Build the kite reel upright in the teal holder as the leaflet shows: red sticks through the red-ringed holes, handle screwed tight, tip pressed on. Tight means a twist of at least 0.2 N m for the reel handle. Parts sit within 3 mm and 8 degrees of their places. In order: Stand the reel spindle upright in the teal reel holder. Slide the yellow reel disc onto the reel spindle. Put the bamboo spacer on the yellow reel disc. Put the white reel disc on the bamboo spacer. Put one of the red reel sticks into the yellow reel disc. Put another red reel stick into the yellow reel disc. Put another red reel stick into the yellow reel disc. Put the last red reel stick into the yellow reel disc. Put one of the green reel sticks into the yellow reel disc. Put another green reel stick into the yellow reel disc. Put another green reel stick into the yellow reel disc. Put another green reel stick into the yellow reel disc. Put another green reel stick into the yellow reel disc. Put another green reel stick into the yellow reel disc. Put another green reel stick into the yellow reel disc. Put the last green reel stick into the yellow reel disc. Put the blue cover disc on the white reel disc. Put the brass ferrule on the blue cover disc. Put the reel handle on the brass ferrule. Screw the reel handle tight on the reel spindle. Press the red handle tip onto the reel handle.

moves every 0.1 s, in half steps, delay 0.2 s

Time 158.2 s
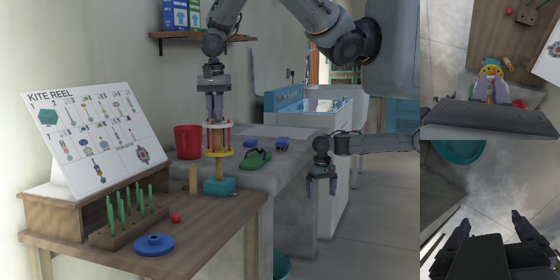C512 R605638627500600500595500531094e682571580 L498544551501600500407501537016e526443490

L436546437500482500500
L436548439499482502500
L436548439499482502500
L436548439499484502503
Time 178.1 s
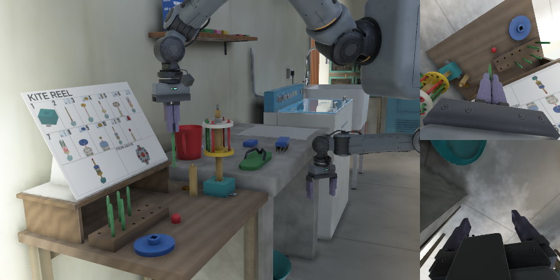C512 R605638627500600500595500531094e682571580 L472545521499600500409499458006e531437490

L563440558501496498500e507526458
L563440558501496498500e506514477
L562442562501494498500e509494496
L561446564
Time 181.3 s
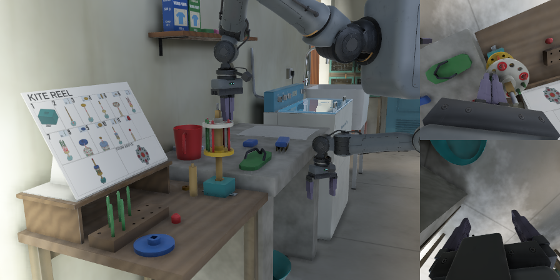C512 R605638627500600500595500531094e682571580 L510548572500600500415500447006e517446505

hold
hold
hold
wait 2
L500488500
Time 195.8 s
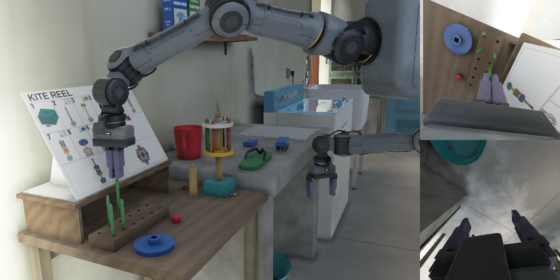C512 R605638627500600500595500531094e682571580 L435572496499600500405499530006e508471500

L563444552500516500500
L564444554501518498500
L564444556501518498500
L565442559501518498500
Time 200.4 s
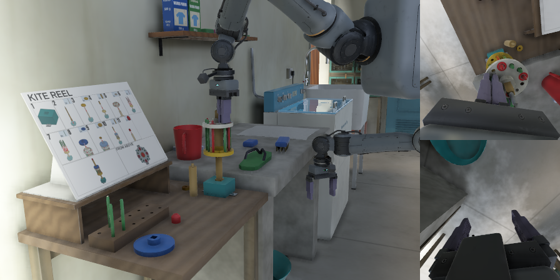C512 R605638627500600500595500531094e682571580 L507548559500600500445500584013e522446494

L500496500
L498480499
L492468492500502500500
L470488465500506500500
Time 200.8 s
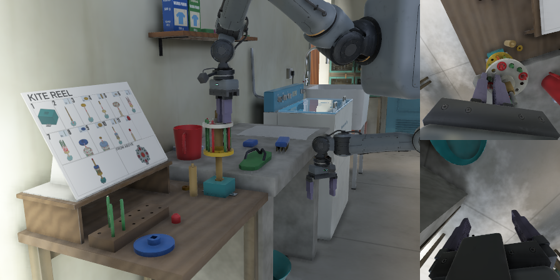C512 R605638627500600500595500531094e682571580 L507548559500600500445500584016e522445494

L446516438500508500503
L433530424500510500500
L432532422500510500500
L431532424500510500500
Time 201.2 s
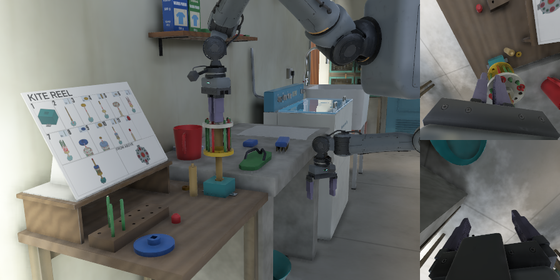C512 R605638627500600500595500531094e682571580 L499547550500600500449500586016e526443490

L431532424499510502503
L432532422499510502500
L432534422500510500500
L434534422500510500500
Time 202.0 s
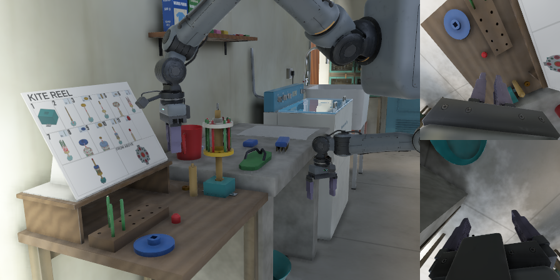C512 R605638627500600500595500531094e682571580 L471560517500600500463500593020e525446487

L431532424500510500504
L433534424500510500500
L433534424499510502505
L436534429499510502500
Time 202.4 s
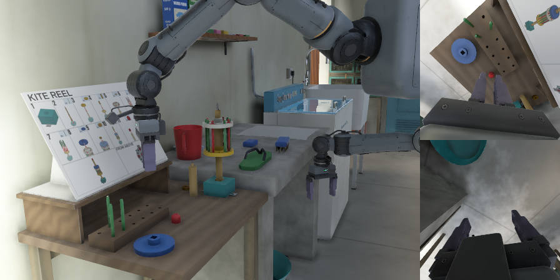C512 R605638627500600500595500531094e682571580 L454569498501600500472500596021e519454490

L444536437499508502500
L467540462
L485544486498502499500
L497536497
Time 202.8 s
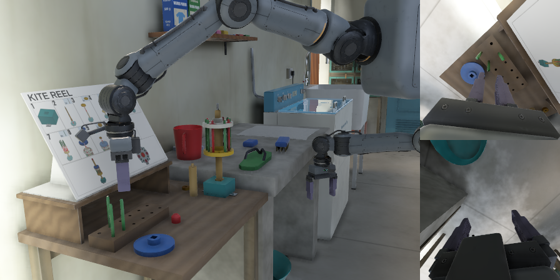C512 R605638627500600500595500531094e682571580 L441576483500600500478500598025e511467494

L499524502
L500512500
L500504500
hold
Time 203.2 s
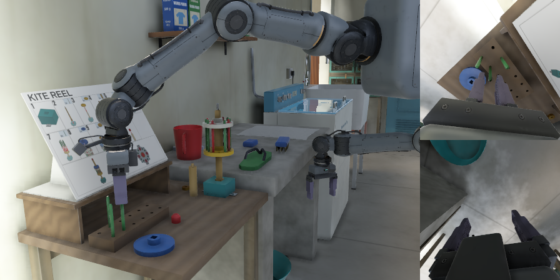C512 R605638627500600500595500531094e682571580 L440583482500600500479500598025e509474496

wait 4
L502500501
hold
hold
hold
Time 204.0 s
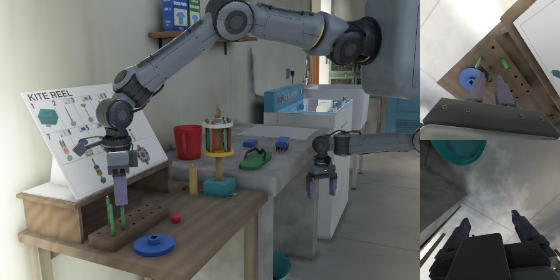C512 R605638627500600500595500531094e682571580 L440583482500600500479501598025e509474496

L500500500502500501474
hold
L500500500500500500500
hold
hold
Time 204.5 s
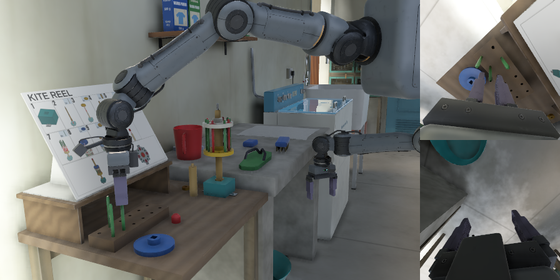C512 R605638627500600500595500531094e682571580 L440584482500600500479500598025e509474495

hold
hold
hold
L500486500
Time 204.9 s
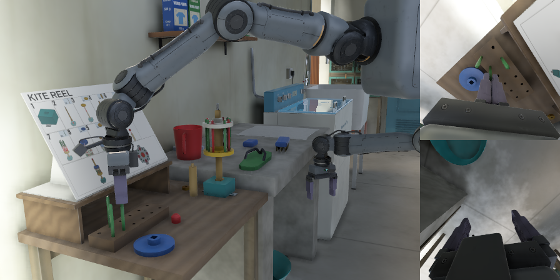C512 R605638627500600500595500531094e682571580 L440584482500600500479500598006e509474495

L500462500
L500438500
L500424500
L511426513
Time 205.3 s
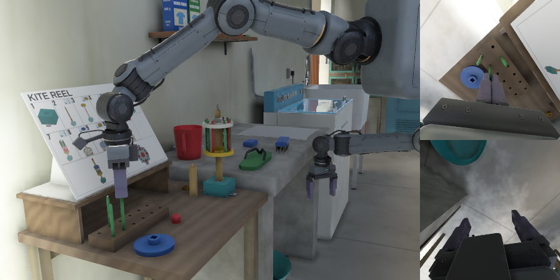C512 R605638627500600500595500531094e682571580 L440578482500600500479500598006e510471495

L533440538500502500500
L550450559500504500500
L558452568501504498500
L558454569501504498500
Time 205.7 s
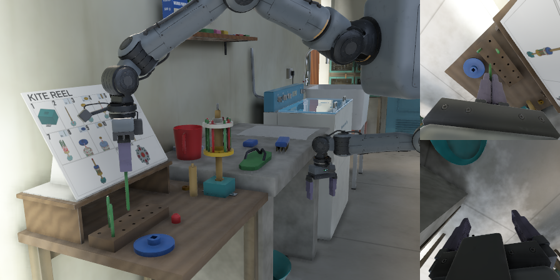C512 R605638627500600500595500531094e682571580 L445563488499600500480500598006e515458494

L557454571501504498500
L559454572501504498500
L559456572500504500500
L559456572502504501500
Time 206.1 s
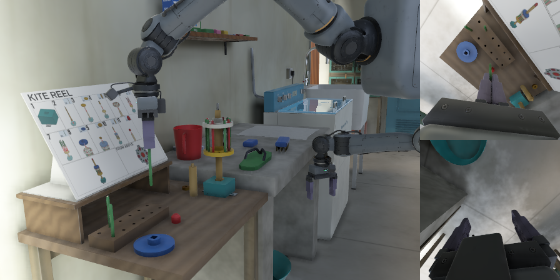C512 R605638627500600500595500531094e682571580 L458552503500600500483500599006e524444493

L560454570502504499500
L560454570501506498500e531476494
L559456572e522496479
L559456572501504498500e512516464
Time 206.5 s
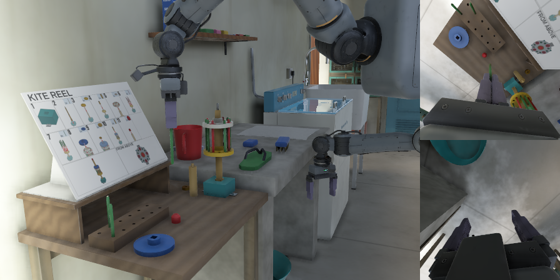C512 R605638627500600500595500531094e682571580 L471542519499600500486500599006e532435492

L557454571501504498500e498530460
L557454571501504498500e492526475
L559454572501504498500e497506497
L559454572501504498500
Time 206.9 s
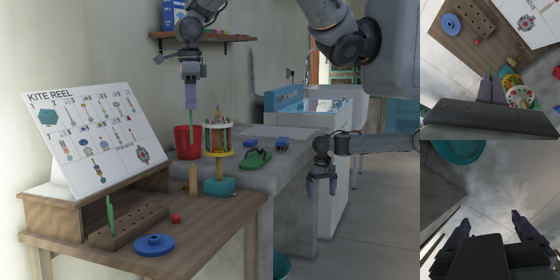C512 R605638627500600500595500531094e682571580 L484532535499600500490500599006e535437485

L559456572501504498500
L556460569501504498500
L548470561501504498500
L534488542
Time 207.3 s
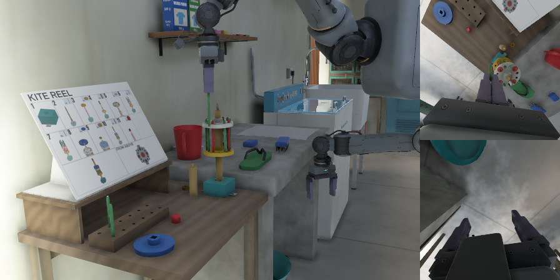C512 R605638627500600500595500531094e682571580 L496523548499600500492500600006e535436486

L516508519
L503516503502502501500
L500510500
L500502500500500500500
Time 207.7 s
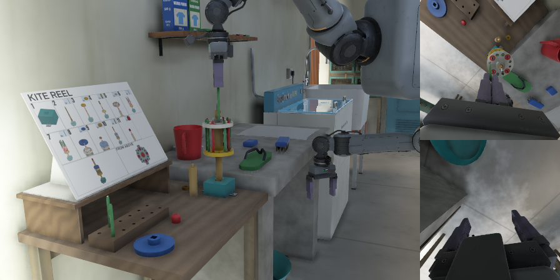C512 R605638627500600500595500531094e682571580 L503521558500600500494500600006e533435490

hold
hold
hold
L498504499
L496508501498502499500
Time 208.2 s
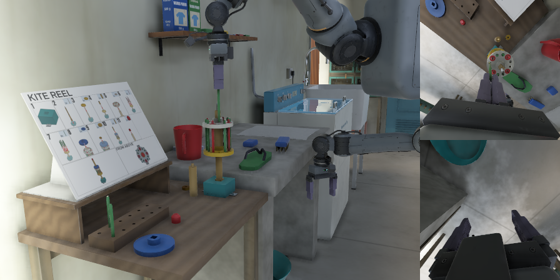C512 R605638627500600500595500531094e682571580 L503521558500600500495500600006e533436490

L498514501
L500524500
L501546498
L500566500
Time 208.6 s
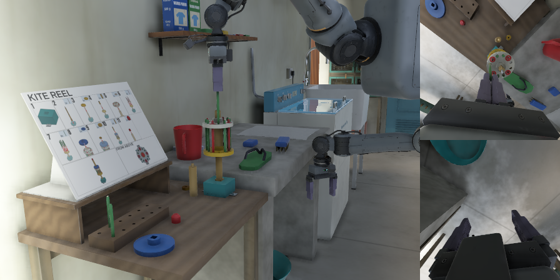C512 R605638627500600500595500531094e682571580 L503524558500600499495501600006e532436491

L500578500
L500578500
L500562500
L500544500
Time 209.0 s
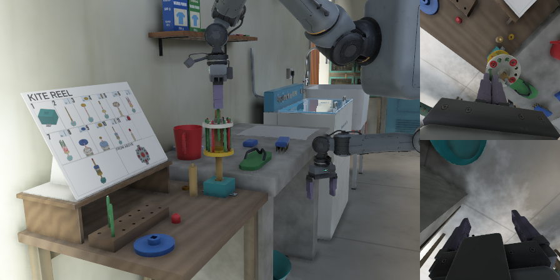C512 R605638627500600500595500531094e682571580 L503539557500600499496501600006e526442492

L500528500
L500516500
L500506500
hold
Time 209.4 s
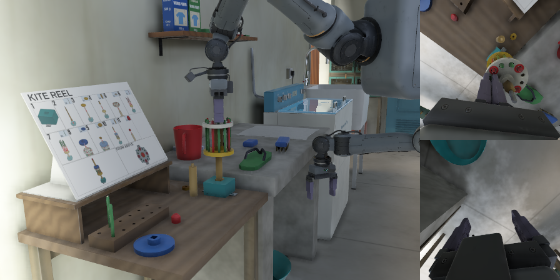C512 R605638627500600500595500531094e682571580 L503548558500600499496501600006e522447493

hold
L500500500500500500510
hold
hold
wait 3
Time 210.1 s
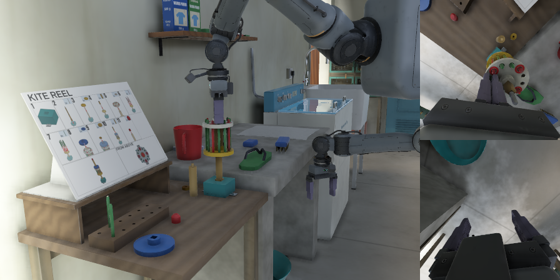C512 R605638627500600500595500531094e682571580 L503548558500600499495501600006e521447493

L498496499
L497480497
L492470492
L469488469500502500500
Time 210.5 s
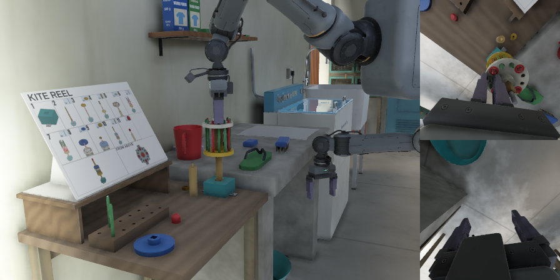C512 R605638627500600500595500531094e682571580 L503548558500600499496501600016e522447493

L442514445500504500500
L429528431500506500500
L426532428500506500500
L426532428500504500500
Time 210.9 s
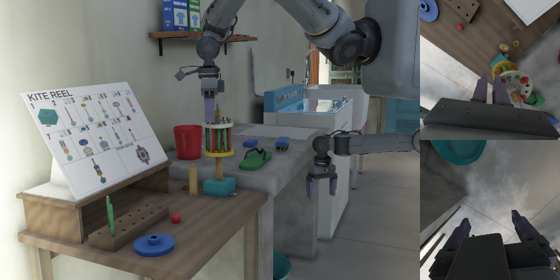C512 R605638627500600500595500531094e682571580 L494547549500600499498501600016e525444490

L426534428500504500504
L428534429499506502500
L426532428499506502506
L426532428499506502500
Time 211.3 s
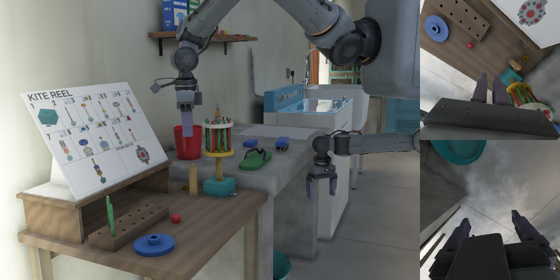C512 R605638627500600500595500531094e682571580 L478554533501600499501500600016e525446489

L426534428499506502500
L427534431
L427534431500504500503
L427532431500506500500
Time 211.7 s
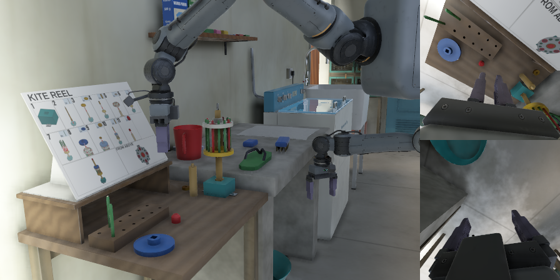C512 R605638627500600500595500531094e682571580 L461561517500600499506500600022e521450491

L426532428499506502500
L426534428501504502500
L427534431501504502500
L432534436499506502500
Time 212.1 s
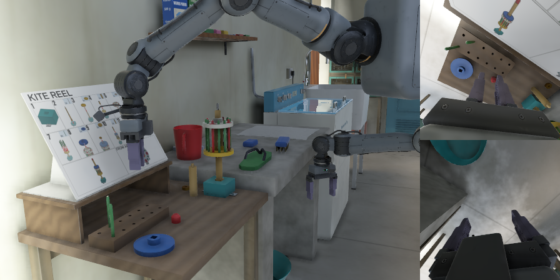C512 R605638627500600500595500531094e682571580 L445569501500600500510500600025e514459495

L440536445
L461542467500502500500
L485546488
L497538497
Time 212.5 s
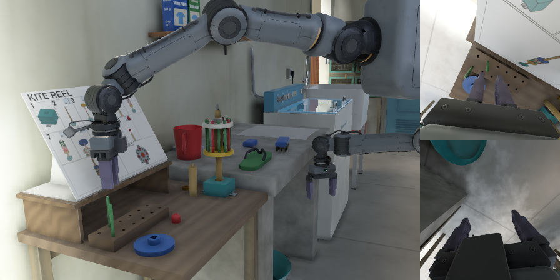C512 R605638627500600500595500531094e682571580 L431576488500600500513500599025e506476501

L500524500
L499512502
hold
hold
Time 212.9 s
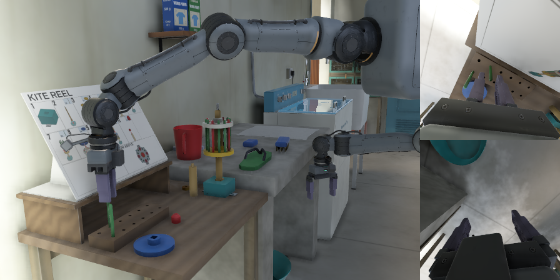C512 R605638627500600500595500531094e682571580 L431583487500600500513500599025e505485503

hold
L500500500500500500474
hold
hold
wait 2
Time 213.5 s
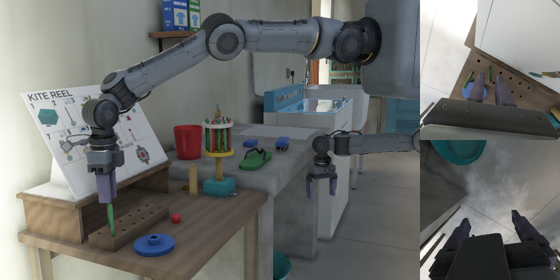C512 R605638627500600500595500531094e682571580 L430584487500600500513500599025e505485503

hold
L500494500
L500472500
L498446499
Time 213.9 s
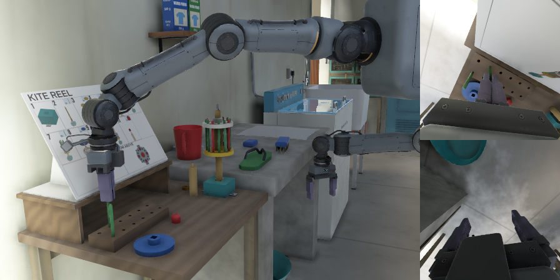C512 R605638627500600500595500531094e682571580 L430584487500600500513500599006e505485503

L500428500
L505422505
L525432531500498500500
L547444556500496500500
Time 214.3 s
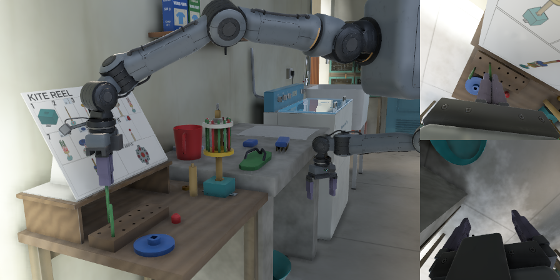C512 R605638627500600500595500531094e682571580 L430571487500600500513500599006e506477502

L558450569500496500500
L561452574501496498500
L561452574501496498500
L561452574501496498500
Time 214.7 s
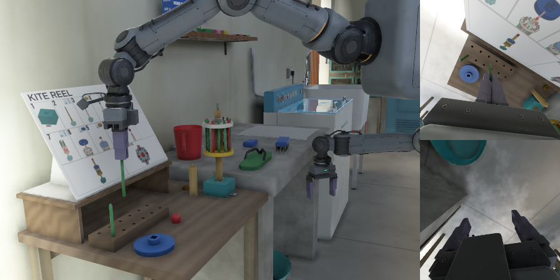C512 R605638627500600500595500531094e682571580 L439560498499600500511500599006e512459498

L560454576501496498500
L560454576501494498500
L560452576
L560452576501496498500e523474490
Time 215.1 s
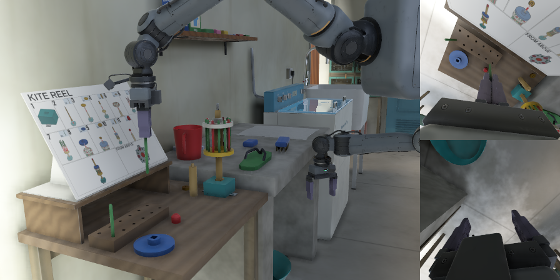C512 R605638627500600500595500531094e682571580 L452549514499600500508500600006e520447495

L560454576501494498500
L560454576
L558452576500496500500
L560452576500496500500
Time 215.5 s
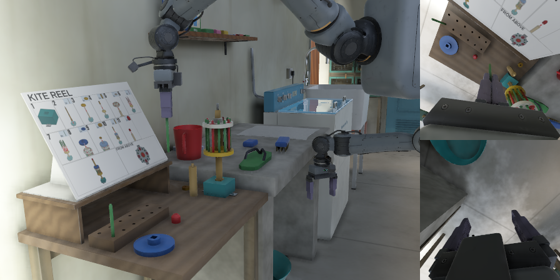C512 R605638627500600500595500531094e682571580 L465538531499600500504500600006e526440493

L561454574501496498500
L561454574501496498500
L558452576501494498500
L558454576
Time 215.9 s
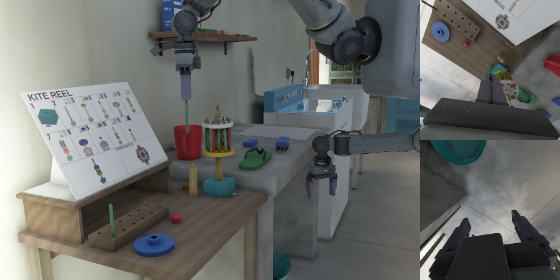C512 R605638627500600500595500531094e682571580 L480527549499600500501500600006e529436495

L558462576501496498500
L561472574501496498500
L558494569500496500500
L550516561502496501500e487502532
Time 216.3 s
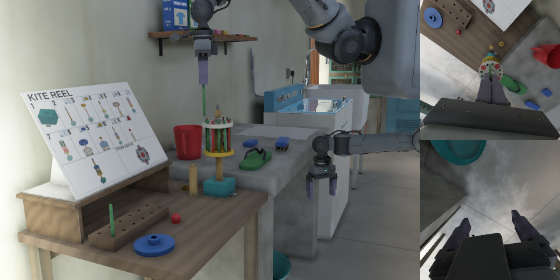C512 R605638627500600500595500531094e682571580 L493517566500600499497501600006e529432500

L529526537
L509524513
L499514502
hold
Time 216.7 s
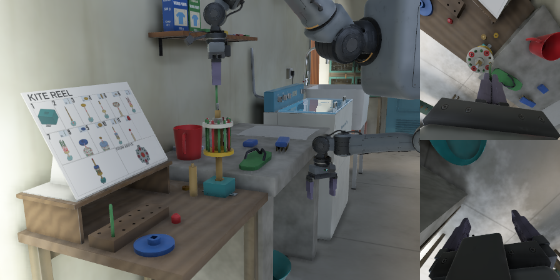C512 R605638627500600500595500531094e682571580 L502520577499600500495500600006e527432507

hold
hold
hold
L498500499
hold
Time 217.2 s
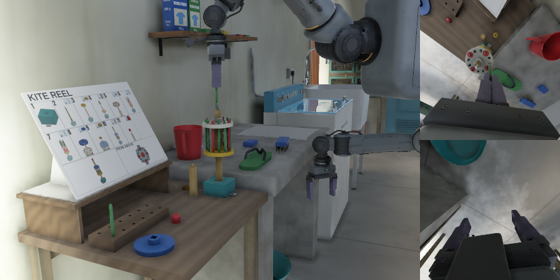C512 R605638627500600500595500531094e682571580 L502521577500600500495500600006e526433507

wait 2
L498504499
L499510498
L501520498
L500528500
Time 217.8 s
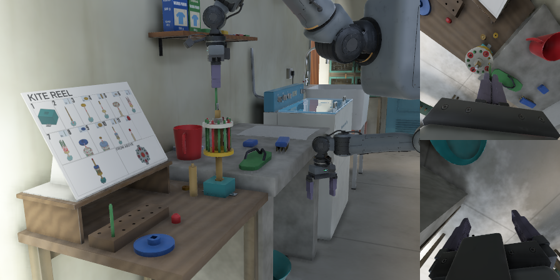C512 R605638627500600500595500531094e682571580 L502522577500600500495500600006e526433507

L500548500
L500568500
L500578500
L500574500
